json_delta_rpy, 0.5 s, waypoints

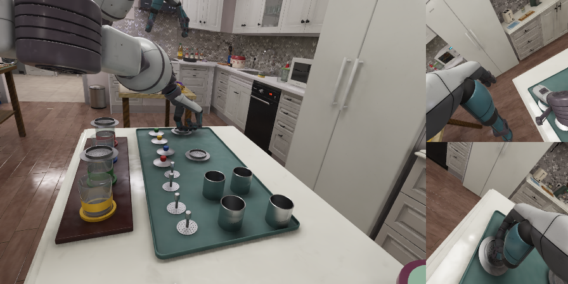R 886 49 10, 1 0 -100, 100 -4 1, 0, tips 24 50 133, 27 68 135, 9 55 93. L 818 189 384, 0 0 -100, -100 0 0, 119, tips 22 14 152, 30 -130 154, 6 -130 154. Camera 607 -798 353, 39 83 -39, 92 -38 11

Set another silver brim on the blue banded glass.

{"right": {"position": {"x": -10.7, "y": -6.8, "z": 23.4}, "thumb": {"thumb_x": 1.2, "thumb_y": 6.6, "thumb_z": -3.6}, "index": {"index_x": 1.2, "index_y": -8.2, "index_z": -3.7}, "middle": {"middle_x": 0.0, "middle_y": -0.7, "middle_z": -7.4}}, "left": {"position": {"x": 0.2, "y": -0.1, "z": -0.1}}}
